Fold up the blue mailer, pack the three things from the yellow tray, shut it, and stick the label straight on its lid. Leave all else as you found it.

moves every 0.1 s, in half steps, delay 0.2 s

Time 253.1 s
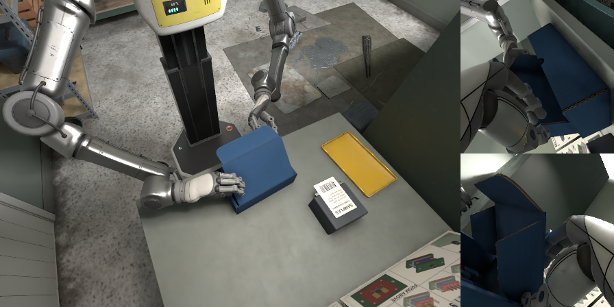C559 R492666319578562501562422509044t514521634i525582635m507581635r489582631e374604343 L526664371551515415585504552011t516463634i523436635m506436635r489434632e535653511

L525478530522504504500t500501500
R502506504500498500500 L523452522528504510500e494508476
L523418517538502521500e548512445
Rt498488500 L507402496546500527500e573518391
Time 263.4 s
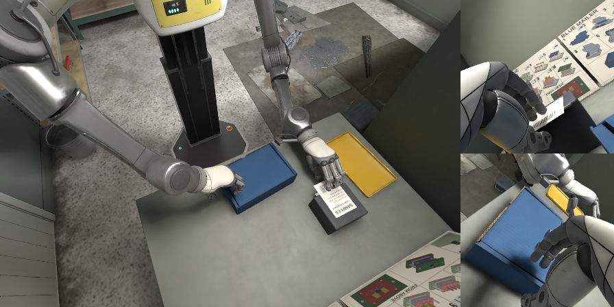C559 R483664317505599491588500547045t514520634i525582635m507581635r489582631e410546331 L565673325530569435471572563024t515470634i525429635m507430635r489428631e535656460

Lt501495500i500505500m500505500r500505500
Li500505500
Lt501495500i500506500m500505500r500505500
Lt501496500i500506500m500505500r500505500
L499498503t501496500i500506500m500505500r500505500
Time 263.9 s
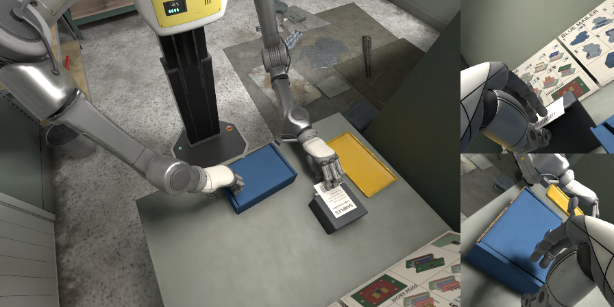C559 R483664317505599491588500547045t514520634i525582635m507581635r489582631e410546331 L565673325530569435471572563012t516464634i525436636m507435635r489434631e535656460

Lt501496500i500506500m500505500r500505500
Lt501495500i500501499m500500499r500505500
Lt500499500i499502499m500502499r500506500
Lt501494498i499506498m500503499r500506500
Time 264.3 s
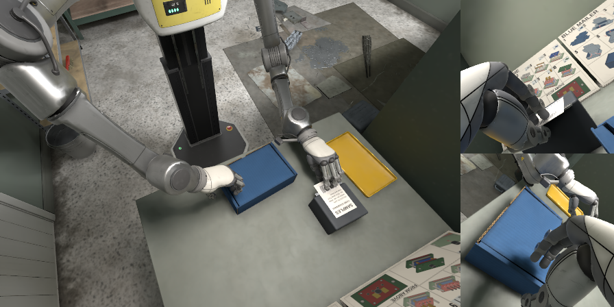C559 R483664317505599491588500547045t514520634i525582635m507581635r489582631e410546331 L565672325530569434471572563009t516462635i526438636m507437636r489441632e535656461

Lt501493497i499508498m500504499r500502499
Lt501492497r500502499
Lt500493498r500503499
Lt500495499r500502499
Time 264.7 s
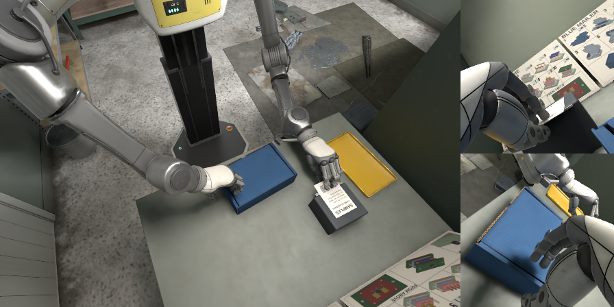C559 R483664317505599491588500547045t514520634i525582635m507581635r489582631e410546331 L565672325531569434471572562005t517460634i526440636m507438636r489442632e535656460

Lt500495499m499503499
L499500503t500495499
L500488500t500495499
L501474497t500494498i498506498
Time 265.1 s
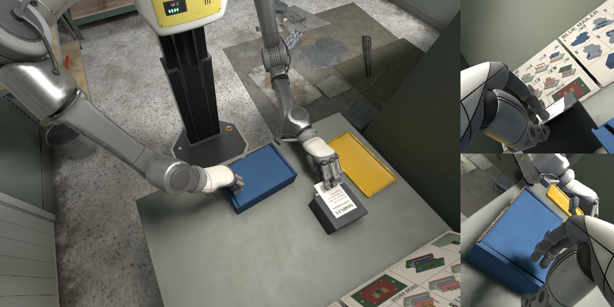C559 R483664317505599491588500547045t514520634i525582635m507581635r489582631e410546331 L565672325531569434471572562005t517460634i526440636m506439636r489443631e535656461

L501460497t500493498i498507498m500503499
L501454497t500493497e529488491
L501450497t500493498i499505498
L501446497t499492498i499505498m500502499
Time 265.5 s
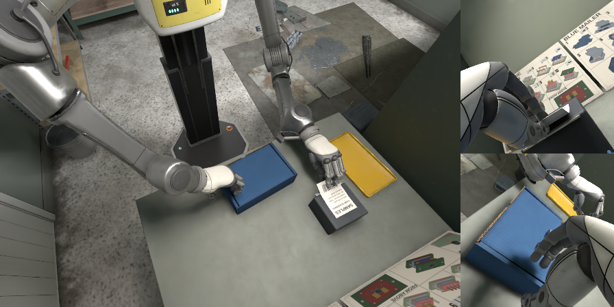C559 R483664317505599491588500547045t514520634i525582635m507581635r489582631e410546331 L566664324530569435471572563000t518456633i524444635m506442635r489444631e538654460

L497442504t499492498i499506498m500503499
L492440511t499491497
L470450516t499491496i499508497m500504498
L447462519500498500500t499491497e494502501
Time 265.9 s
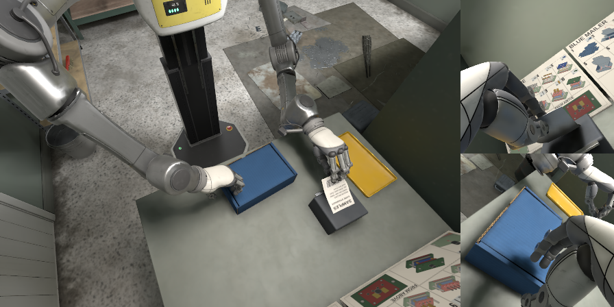C559 R483664317505599491588500547045t514520634i525582635m507581635r489582631e409546331 L565654324530569435471572563000t518456633i524444635m506442635r489444631e544652460

L420478520500496500500t499491497m500504498e468512499
L405488517500496500500t499490497
L396494517500496500500t499490497e440520493
L394494518500496500500t498490497e461512491
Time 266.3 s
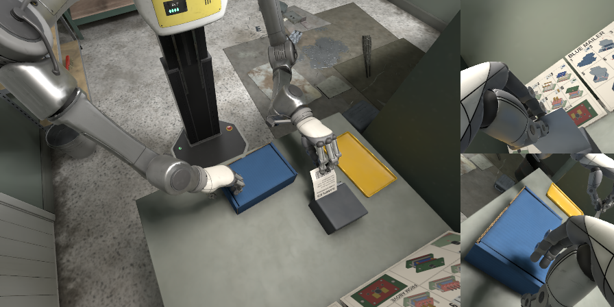C559 R483664317505599491588500547045t514520634i525582635m507581635r489582631e410546331 L548649328532569435469572562000t518456633i525445635m506442634r489444631e539654461

L396494517500496500500t498490496m500504498e483502484
L396494517500496500500t498490496e502494474
L398496518t498491496m500505498e500492470
L401496519500498500500t498491496e496492466
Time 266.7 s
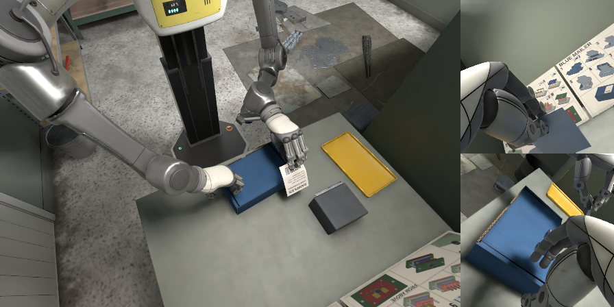C559 R483664317505599491588500547045t514520634i525582635m507581635r489582631e410546331 L529648331534569436467572561000t518456633i525445635m507442634r489444631e533656458

L409496517500498500500t498490497i499507498e479496468
L422496514500496500500t498490497i499506498e463502477
L442496510t498490497
L464496508t498489496
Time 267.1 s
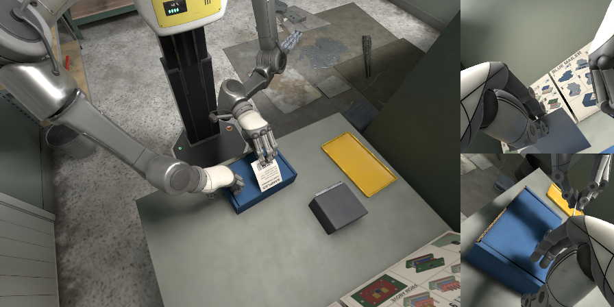C559 R483664317505599491588500547045t514520634i525582635m507581635r489582631e410546331 L509648335536569437466572560000t517456634i525445635m507443634r489444631e529655454

L482498505t498489496
Lt498489496
Lt497490496
Lt497490496
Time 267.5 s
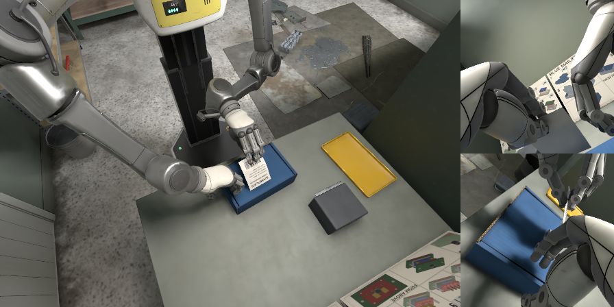C559 R483664317505599491588500547045t514520634i525582635m507581635r489582631e410546331 L505648335535569437466572560000t517456633i525445635m507443634r489444631e525656453

L504500503501500502500t497490496
L508512498496500509500t497490497
L509526495491500514500t497490497
L504530500492500511500t497490497
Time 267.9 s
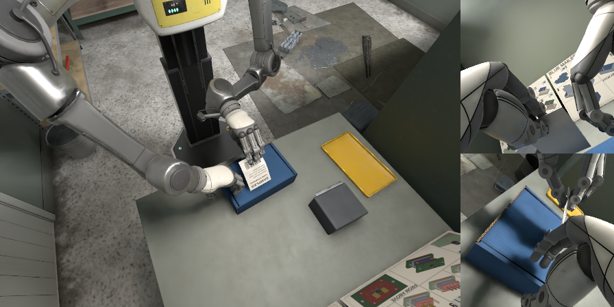C559 R483664317505599491588500547045t514520634i525582635m507581635r489582631e410546331 L506649335534570437464572560000t517456633i525445635m507443634r489444631e525656453

L498524513495500503500t497490496m499505498
L490522524496500500500t497490496
L485522528495500498500t497490496
L486526525494500497500t497490497
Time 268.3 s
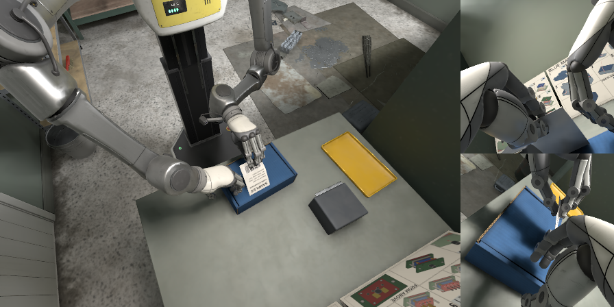C559 R483664317505599491588500547045t514520634i525582635m507581635r489582631e410546331 L505654336531568433461573556000t517456634i525445635m506443635r489444631e525657457

L490528524t497490497
L492530523496500497500t496490497e508502511
L489530522495500498500t496489496
L492530518495500498500t496489496
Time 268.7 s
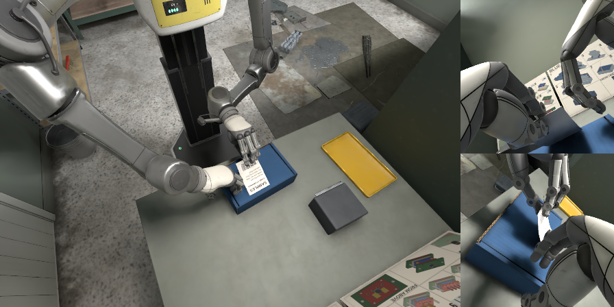C559 R483664317505599491588500547045t514520634i525582635m507581635r489582631e410546331 L502660341532565431462575554000t517457634i525445635m506443635r489444631e525658461

L492530515496500497500t496490496
L495530512496500497500t496490496
L497528511t496490496
L498518508497502499500t496490496
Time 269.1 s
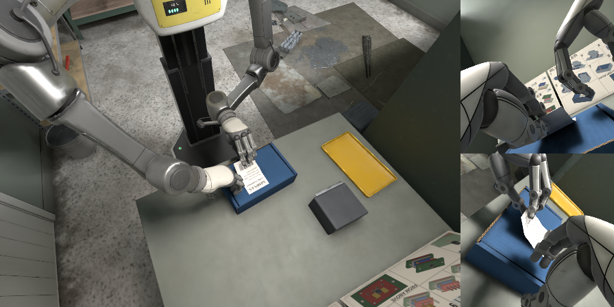C559 R483664317505599491588500547045t514520634i525582635m507581635r489582631e410546331 L501667343534562429464578551000t517457634i525445635m506443635r489444631e526659464

Lt496490496m500505497
L500500504500500500500t495490496
Lt496490497
R506498506503500501500t500501500i500499500m500499500r500498500 Lt496486495i498508497m500505497r500501500
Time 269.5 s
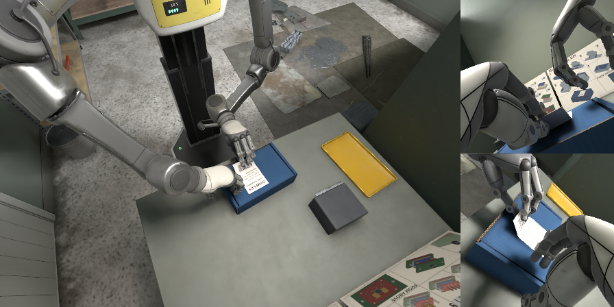C559 R483664317505599491588500547045t514520634i525582635m507581635r489582631e410546331 L500669344533561428464579550000t517457633i525445635m506444634r489444631e526659464

R528500515511500503500t501505500i500495500m500495500r500495500 Lt498476489i497513494m500508495r500502499
R554504525520500508500t501508500i500492500r500495500e576518507 Lt498472486i496516492m499510494r500503499
R569508531525500509500t501504500i500495500m500495500r500495500e582534509 Lt498472486i496517492
R571510535528500510500t500503500i500496500m500495500r500495500e578546511 Lt498473487
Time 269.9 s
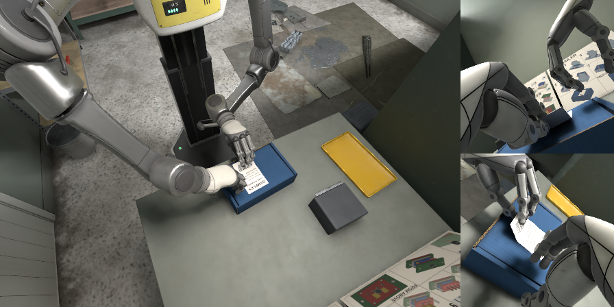C559 R488664319502600498588499547037t514524634i525577635m507578635r489578631e417547332 L500669344534561428464579551000t518456633i524445635m506444634r489446630e526659464

R568510534530500509500t500503500i500496500m500495500r500496500e570556513 Lt498473487r500502499
R565510533528500510500i500497500r500497500e564566514 Lt498473487i494514494
R557512526524500507500m500499500e548568513 Lt498473487i493513494m501510495e503498496
R543514520518500504500t501511497i499494498m500497499e533566512 Lt498473487i493514494
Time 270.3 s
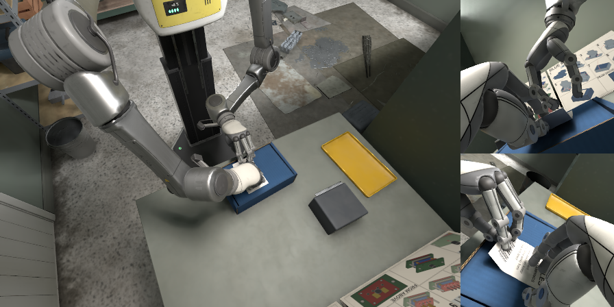C559 R504667327494598521589496546027t515529634i525572635m507572635r489573631e432557334 L500669344533561428464579550000t518455633i528445635m505444634r489447630e526659464

R523518513510502502500t500499500i499500500m500501500e517554507 Lt497473487i494515493
R508518507t500506499i499497500m500498500e506538503 L501498502t498479491i496512495m500508496r500501500
R499512503t499495502i501503502m500501501e501522502 L501496502t499493498i500504499m500503499
Ri501502500e500514500 L502494499t500501500i502500500m499500500r500500499
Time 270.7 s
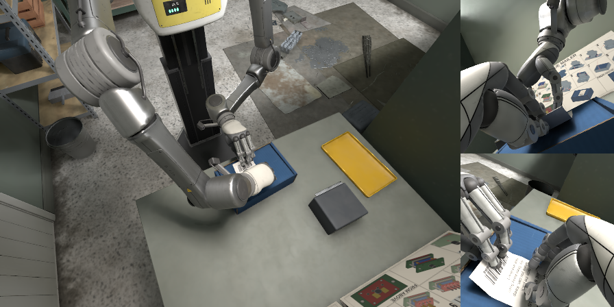C559 R508670330493596527589494545022t516532633i524570635m507571635r489572631e436567336 L500669344533561428464579551000t518455633i523445636m506444634r489446630e526658464

L501494497i501499500m499499500r500499500
Ri500501500 L501494497t500499500i501501500m499501500r500499500
Rt500499500 L501492497i501500500m500500499
L501490497t500501499i501499499m500498499r500498500
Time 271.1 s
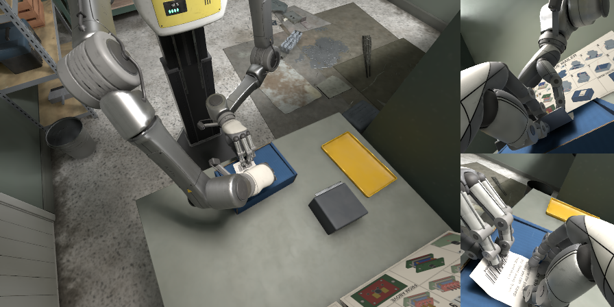C559 R508671330493596527589493545025t515530634i525572635m507571635r489572631e436567335 L501668344533561428464578551000t517457634i526443636m505443635r489446630e526659464

L501490497t499505499i500495499m500494499r500494500
Rr500501501 L503492496t500502499m500498500r500496501
L503492496t499505500i500494500m500497501r500494501
Rr499501501 L501492497t499506501i500494500m501497501r500494501
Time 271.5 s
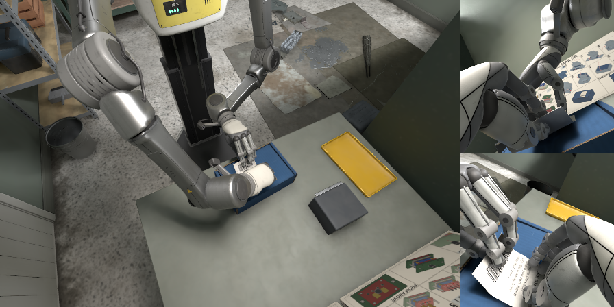C559 R508670330494596527589493545026t515530634i525572636m507571636r489572631e436567335 L501667343533561428464578551005t517460633i526440635m505439634r489441630e526659463

Rr499501501 L501492497t498511501i499492500m501492501r500491500
L501492497t499508501i499496500m501495501r500495500
L501492497t498509500i499495500m500494500r500494500
L501494497t499506500m500497500
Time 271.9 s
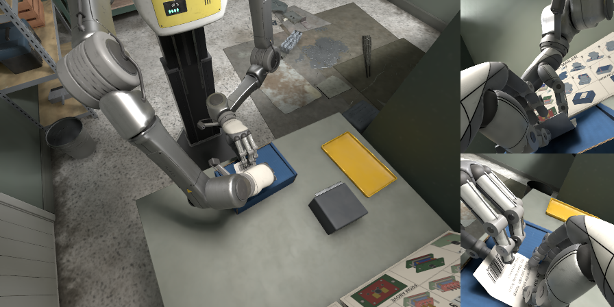C559 R508670330494596527589493545026t515529634i525572636m507571636r489572631e435567335 L501665342533561428464579551021t515469634i525432635m506432635r489433631e526658462

L503494496t499508500i500494500m500494500r500494501
L503492496i500497500m500496500
Rr499502501 L501492497t499507500i500495500m500494500r500494500
R498504501501500502500 L502492499t499508499i500493500m500493500r500492500
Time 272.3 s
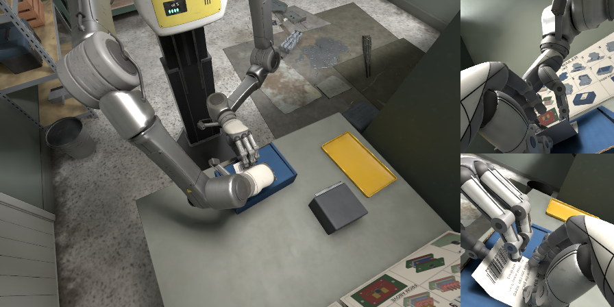C559 R508670330494596527589493545026t515529634i525572636m507571636r489572631e435567335 L502664341533561428464578551035t514478634i525427635m506426635r489427632e526658461

R500502500506500506500 L502494499t498511499i500490500m500490500r500490500
R499502498509500509500e515532508 L502494499t498512499i500489500m500489500r500489500
R499502498507500505500 Lt498510499m500493500r500493500
R498504501 Lt499506500m500497500
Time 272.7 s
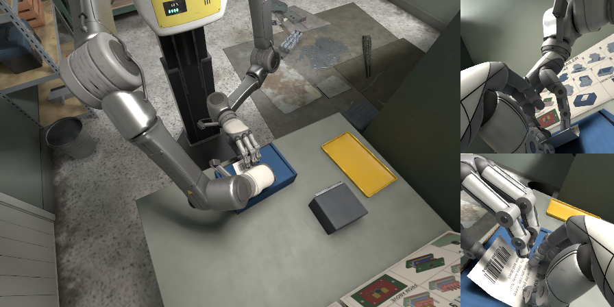C559 R508670329491595531589494545026t515529634i525572636m507571636r488572631e437569336 L502663340533561428464578550060t512491633i525415635m506414635r489415631e526658461

R497506504495500498500r500501501 Lt500502500
R496506505489500497500 Lt500499501
L499496503t500497501
R496504505 L498496505t501496501
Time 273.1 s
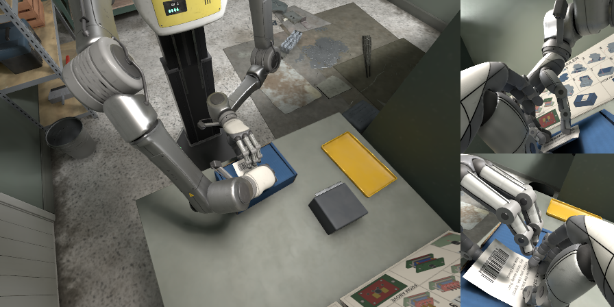C559 R508670329493596527589494545026t515530634i525572636m507571636r489572631e435569335 L502663340533561428464579550064t511493633i525413635m506413635r489413631e526658461

Rr500502501 L492498515t501495500
R497504504 L487500523t501495500
L488498520
Lt500499500
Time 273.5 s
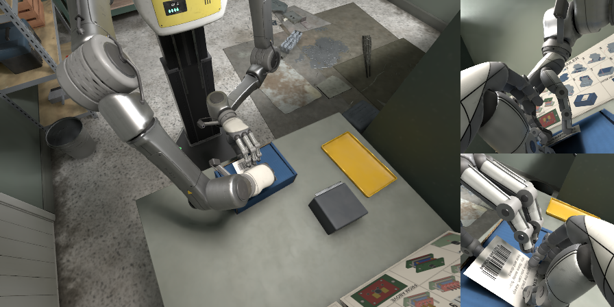C559 R508670329493596527589494545025t515530634i525572636m507571636r489572631e434568335 L501663343534561428464579550057t513486634i525413635m506413635r489413631e526658463

Rr499502501 L497496506
Rr499501501
hold
R499502503e498512501
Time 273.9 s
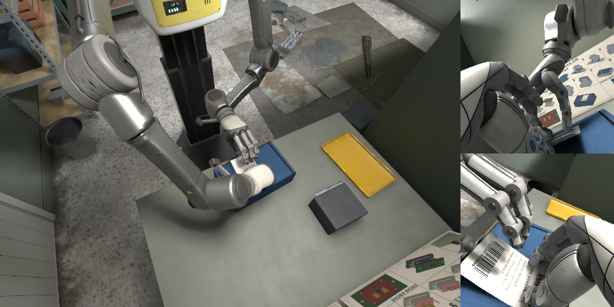C559 R508670330493596527589494545026t515530634i525572636m507571636r489573631e435568335 L500663344533561428464579551056t513486634i525413635m506413635r489413631e525659464

R499498503r499501501e491512500
R498494501
R498490501
R497490504r500500499e493504499 L501498502
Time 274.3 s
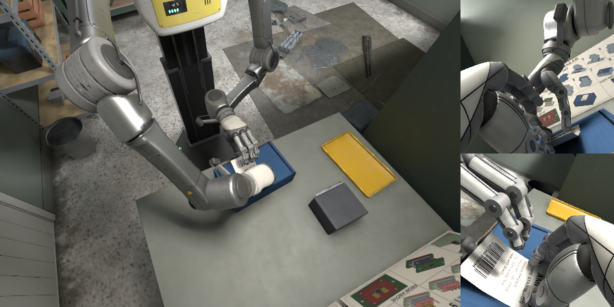C559 R508670329493596527589494545026t515530634i525572636m507571636r488573632e433569335 L500663343533561428464578551056t513486634i525413635m506413635r489413631e525659464

R497492504r501499499e497506499 L502498499
L503498494t500501500
L504498491
L505498493
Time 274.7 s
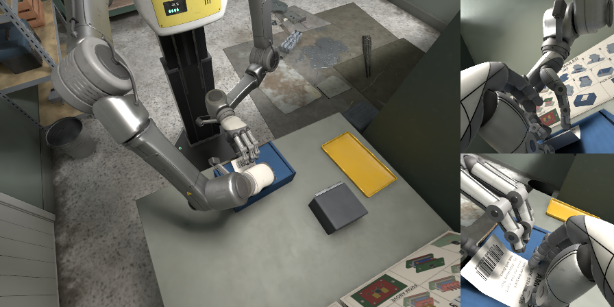C559 R508669330492596527589494545026t515530634i525572636m507571636r489573631e432569334 L501663342533561429464578551057t513486634i525413635m506413635r489413631e525658463

hold
hold
hold
hold
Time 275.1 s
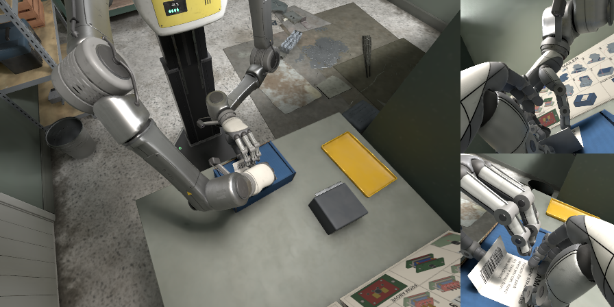C559 R508669330492596527589494545026t515530634i525572636m507571636r489573631e432569334 L501663341533561428464578551057t512487634i525413635m506413635r489413631e525658462

Lt500499500
L497498504
hold
hold
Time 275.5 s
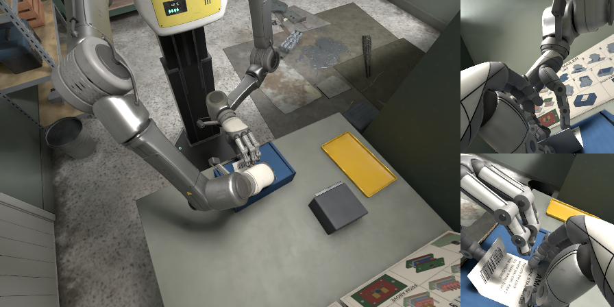C559 R508669329492596527589494545026t515530634i525572636m507571636r489573631e432569334 L501663342533561428464578551057t512487634i525413635m506413635r489413631e525658462

hold
R499504503 L497498504
R500510504e496526502 L498498505
R498514505 L497498506
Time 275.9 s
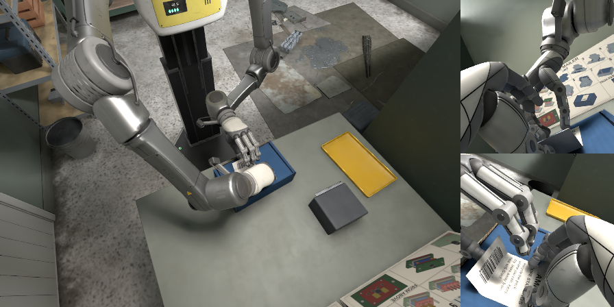C559 R508670330492596527589494546026t515530634i525572636m507571636r489573631e432569335 L501663342533561428464578551057t513486634i525413635m506413635r489413631e525658462

R497514504 L498498508
L494498510
R496512502 L495500512
Rr499500501 L493502513
